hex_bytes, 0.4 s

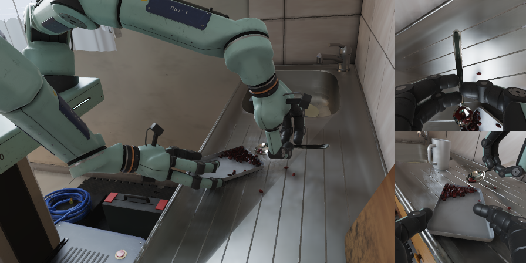R -29 442 656, 84 42 36, 43 -10 -90, 86, tips 0 -60 176, 15 31 176, -15 65 178. L 176 402 645, 37 91 19, -47 35 -81, 0, tips 0 11 159, 15 -11 161, -15 -8 160. Camera 469, -5 47 88, 99 11 0

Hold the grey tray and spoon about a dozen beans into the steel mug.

80080080080080080088E800800800800800800800800800800800800800800800FFF800800800800800800800800800
